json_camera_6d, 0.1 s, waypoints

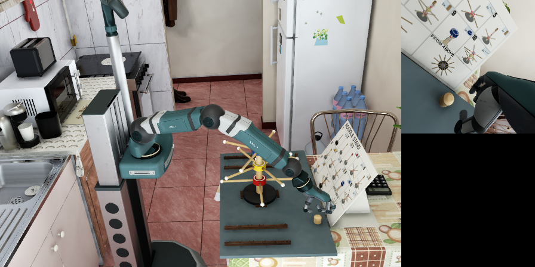R 467 320 1613, 4 92 39, 97 6 -23, 27, tips 16 18 107, 16 76 108, 6 43 74. Base. Camera 1192, -8 -87 -50
{"arm": {"position": [0.467, 0.320, 1.613], "rotation": [0.234, -0.391, 0.890, 0.971, 0.056, -0.231], "gripper": 0.027, "thumb": [0.016, 0.018, 0.107], "index": [0.016, 0.076, 0.108], "middle": [0.006, 0.043, 0.074]}, "base": [0.000, 0.000, 0.000]}

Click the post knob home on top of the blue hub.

{"arm": {"position": [0.470, 0.326, 1.619], "rotation": [0.159, -0.344, 0.925, 0.986, 0.007, -0.167], "gripper": 0.027, "thumb": [0.016, 0.017, 0.107], "index": [0.016, 0.076, 0.108], "middle": [0.006, 0.044, 0.073]}, "base": [0.000, 0.000, -0.001]}
